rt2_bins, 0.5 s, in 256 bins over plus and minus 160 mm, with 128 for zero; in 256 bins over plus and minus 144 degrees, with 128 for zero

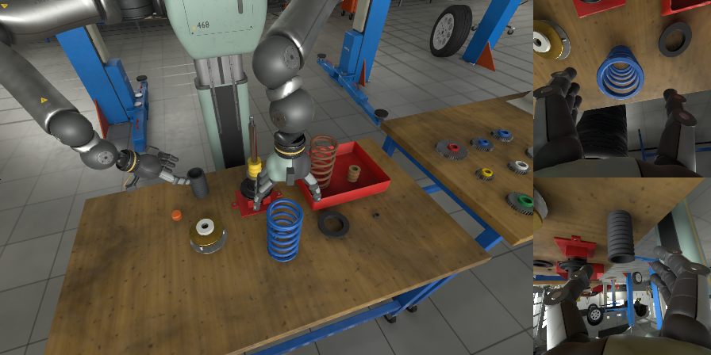R 363 -237 137, -29 62 -73, -91 -42 0, 87, tips 0 -53 145, 23 51 147, 0 51 147, -23 51 147. L 643 25 233, -1 0 -100, 29 96 0, 126, tips 0 73 145, 23 -71 147, 0 -71 147, -23 -71 146. Base. Camera 990 -126 686, -67 20 -72, 30 95 -2

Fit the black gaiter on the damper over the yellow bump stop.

0 117 155 96 128 128 128 139 128 137 128 128 114 128 128 115 128 128 115 128 128 128 128 128 128 128 0 128 128 128 128 128 128 128 128 128 128 128 128 128 128 128
